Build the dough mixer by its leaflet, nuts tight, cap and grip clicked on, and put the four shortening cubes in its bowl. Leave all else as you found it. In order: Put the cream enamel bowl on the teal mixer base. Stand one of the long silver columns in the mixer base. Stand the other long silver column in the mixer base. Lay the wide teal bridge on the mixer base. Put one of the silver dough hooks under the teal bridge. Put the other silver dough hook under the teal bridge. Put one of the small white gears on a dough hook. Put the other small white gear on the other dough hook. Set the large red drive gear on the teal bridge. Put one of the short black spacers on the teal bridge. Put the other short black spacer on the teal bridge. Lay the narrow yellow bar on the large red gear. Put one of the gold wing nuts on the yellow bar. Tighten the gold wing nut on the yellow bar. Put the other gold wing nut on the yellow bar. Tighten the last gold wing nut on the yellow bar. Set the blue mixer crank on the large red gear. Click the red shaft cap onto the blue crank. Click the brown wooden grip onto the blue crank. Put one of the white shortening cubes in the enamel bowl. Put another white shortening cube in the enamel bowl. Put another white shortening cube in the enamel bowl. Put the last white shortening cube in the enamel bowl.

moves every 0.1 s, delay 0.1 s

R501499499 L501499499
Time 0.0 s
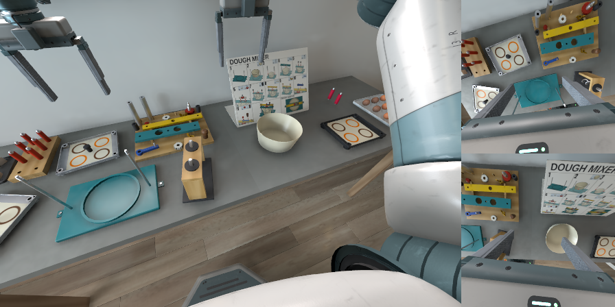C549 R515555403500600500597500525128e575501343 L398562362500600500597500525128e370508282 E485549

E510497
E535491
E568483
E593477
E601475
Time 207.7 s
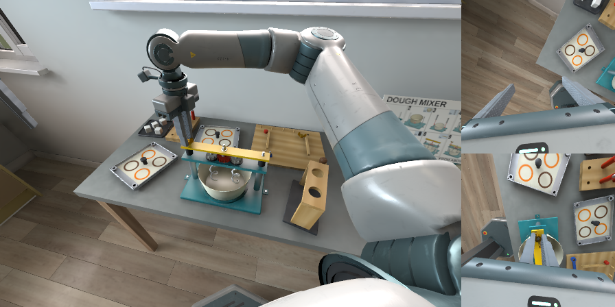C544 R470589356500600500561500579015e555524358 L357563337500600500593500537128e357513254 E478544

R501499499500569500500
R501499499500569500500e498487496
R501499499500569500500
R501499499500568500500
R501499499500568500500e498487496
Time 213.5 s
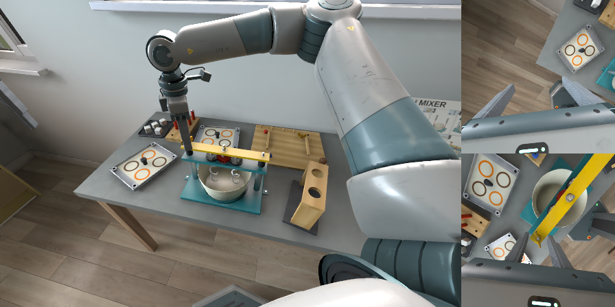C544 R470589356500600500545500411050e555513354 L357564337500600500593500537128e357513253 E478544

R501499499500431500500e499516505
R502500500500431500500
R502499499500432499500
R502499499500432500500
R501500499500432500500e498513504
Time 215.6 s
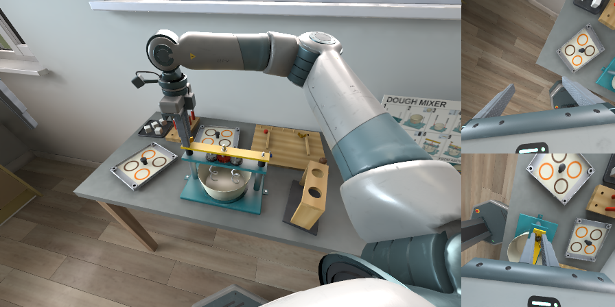C544 R470589356500600500508500600016e554527358 L357563337500600500593500537128e357513253 E478544

hold
hold
hold
R501499499501522500500
R501499499501544500500
R501500499501561500500e500491498
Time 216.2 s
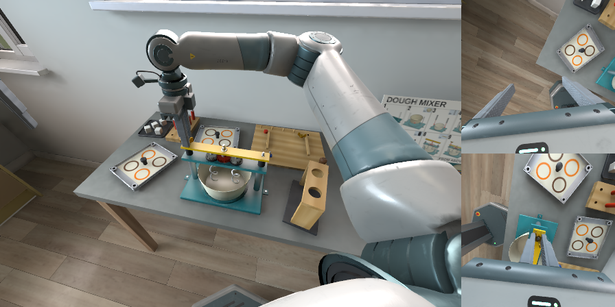C544 R470589356500600500528500596015e554526358 L357563337500600500593500537128e357513253 E478544

R501500499501566500500
R501500499501568500500
R501500499501568500500e499489497
R501500499501569500500
R501500499500569500500
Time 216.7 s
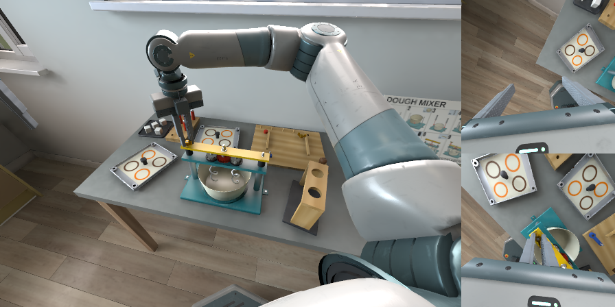C544 R469589356500600500595500532015e555522357 L357564337500600500593500537128e357513253 E478544

R501500499500569500500e499487496
R501500499501568500500
R501500499501568500500
R501500499501568500500
R501500499501569501500e498486495
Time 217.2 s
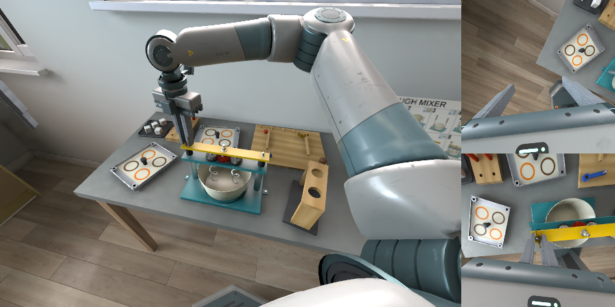C544 R470589356500600500579500438015e554516355 L357564337500600500593500537128e357513254 E478544

R501500499501569501500
R501500499501569501500
R501500499500569500500e497483493
R501500499500568500500
R501500499501568500500
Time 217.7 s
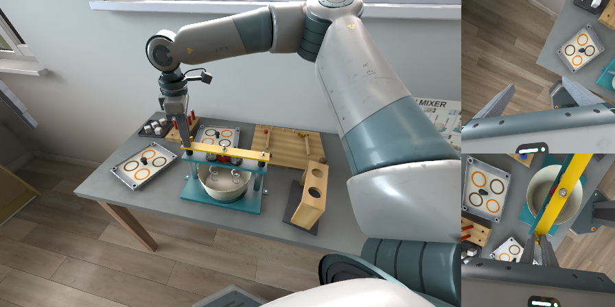C544 R469589356500600500491500400015e554508353 L357563337500600500593500537128e357513254 E478544

R501500499501568500500
R501500499501569500500
R501500499501569500500e494482491
R501500499501569500500
R501500499501568500500
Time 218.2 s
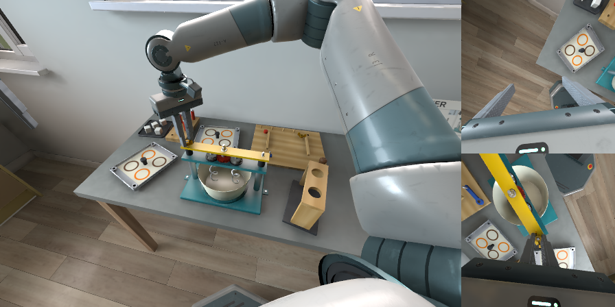C544 R469589356500600500412500453015e552501349 L357564337500600500593500537128e357513254 E478544

R501500499500568500500e491480488
R501500499500568500500
R501500499500569500500
R501500499500569500500
R501500499500569500500
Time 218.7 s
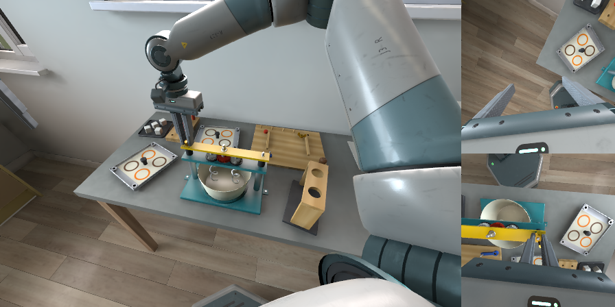C544 R470589356500600500412500548015e549492344 L357564337500600500593500537128e357513254 E478544

R501500499500568500500
R501500499500565500500
R501500499501547500500
hold
hold
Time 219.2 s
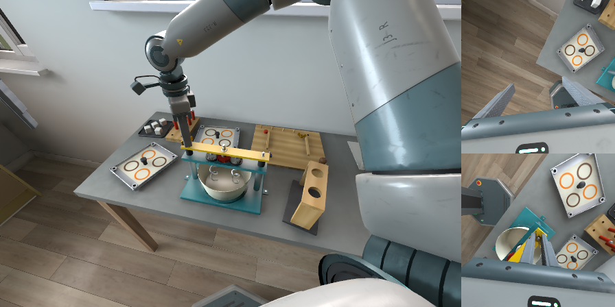C544 R470589356500600500472500596015e544485338 L357564337500600500593500537128e357513254 E478544

hold
hold
hold
R501500499500500500535
hold
hold
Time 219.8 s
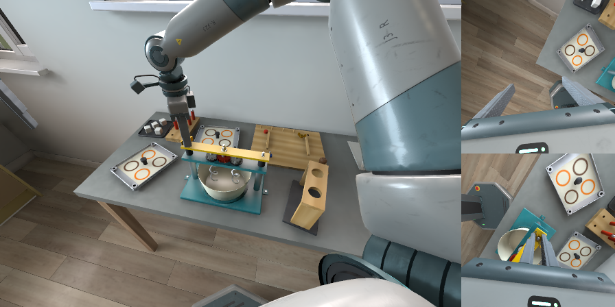C544 R470590356500600500474500597039e544484337 L357564337500600500593500537128e357513254 E478544

hold
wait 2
R502498499
R502498500500496501500
R502498500500477500500
R501499499500456500500e507516513
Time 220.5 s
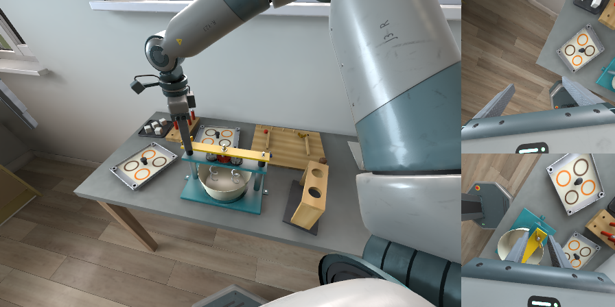C544 R470589356500600500468500595050e545485338 L357564337500600500593500537128e357513254 E478544

R501499499500440500500
R501499500500433500500
R502499500500431500500
R502500500500430500500
R502500499500430500500e508524515
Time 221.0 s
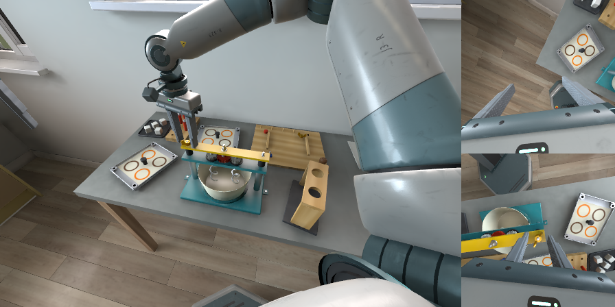C544 R470589356500600500405500531050e550494345 L357563337500600500593500537128e357513254 E478544

R501500499500430500500
R501499499500431500500
R501499499500431500500
R502499500500431500500e505522512
R502500499500430500500
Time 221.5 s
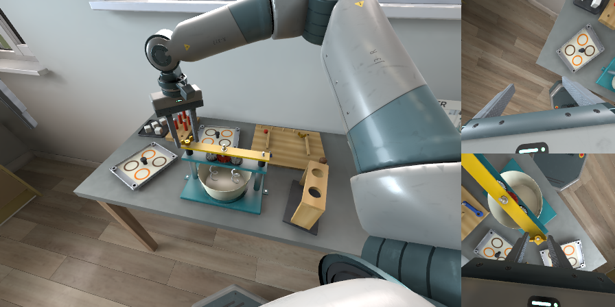C544 R470589356500600500423501436050e553503350 L357563337500600500593500537128e357513254 E478544

R501499499500430500500
R501499499500430500500e502520509
R501499500500430500500
R502499500500434500500
R501500499500453500500
